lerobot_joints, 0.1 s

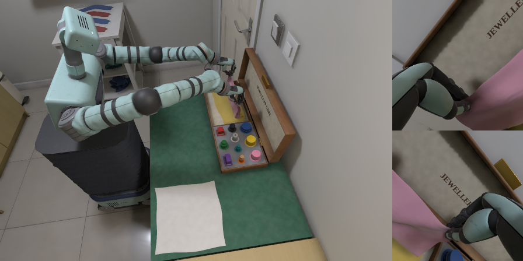R joints 126 39 -119 64 -110 44 -123, 772 -106 133, 21 0 -98, 98 0 21, 0, tips 12 31 106, 18 41 105, 4 41 106. L joints 87 27 -35 63 45 -80 64, 787 94 132, 32 0 -95, -95 1 -32, 0, tips 12 -27 104, 17 -37 104, 4 -39 105. Torso joints 126. Base. Camera 536 -803 883, 2 60 -80, 99 -13 -7
{"right_j1.pos": 126.4, "right_j2.pos": 38.7, "right_j3.pos": -118.8, "right_j4.pos": 64.2, "right_j5.pos": -110.0, "right_j6.pos": 43.9, "right_j7.pos": -123.4, "right_grip.pos": 0, "right_thumb_x.pos": 12.2, "right_thumb_y.pos": 30.7, "right_thumb_z.pos": 105.5, "right_index_x.pos": 18.0, "right_index_y.pos": 40.8, "right_index_z.pos": 105.1, "right_middle_x.pos": 4.0, "right_middle_y.pos": 40.6, "right_middle_z.pos": 106.4, "left_j1.pos": 87.1, "left_j2.pos": 27.4, "left_j3.pos": -35.3, "left_j4.pos": 63.2, "left_j5.pos": 45.0, "left_j6.pos": -79.8, "left_j7.pos": 64.1, "left_grip.pos": 0, "left_thumb_x.pos": 11.9, "left_thumb_y.pos": -26.6, "left_thumb_z.pos": 104.2, "left_index_x.pos": 17.1, "left_index_y.pos": -37.3, "left_index_z.pos": 103.8, "left_middle_x.pos": 4.2, "left_middle_y.pos": -39.2, "left_middle_z.pos": 105.4, "t1.pos": 125.9, "forward.pos": 0.0, "left.pos": 0.0, "turn_left.pos": 0.0}

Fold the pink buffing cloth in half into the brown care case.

{"right_j1.pos": 126.1, "right_j2.pos": 38.7, "right_j3.pos": -118.9, "right_j4.pos": 64.2, "right_j5.pos": -110.4, "right_j6.pos": 43.7, "right_j7.pos": -122.8, "right_grip.pos": 0, "right_thumb_x.pos": 14.1, "right_thumb_y.pos": 46.6, "right_thumb_z.pos": 100.3, "right_index_x.pos": 16.7, "right_index_y.pos": 31.7, "right_index_z.pos": 101.4, "right_middle_x.pos": 4.1, "right_middle_y.pos": 35.8, "right_middle_z.pos": 103.8, "left_j1.pos": 85.3, "left_j2.pos": 28.0, "left_j3.pos": -35.1, "left_j4.pos": 66.5, "left_j5.pos": 45.0, "left_j6.pos": -81.6, "left_j7.pos": 65.7, "left_grip.pos": 0, "left_thumb_x.pos": 14.2, "left_thumb_y.pos": -40.8, "left_thumb_z.pos": 100.0, "left_index_x.pos": 16.5, "left_index_y.pos": -30.3, "left_index_z.pos": 100.2, "left_middle_x.pos": 4.2, "left_middle_y.pos": -35.1, "left_middle_z.pos": 103.3, "t1.pos": 125.9, "forward.pos": 0.0, "left.pos": 0.0, "turn_left.pos": 0.0}
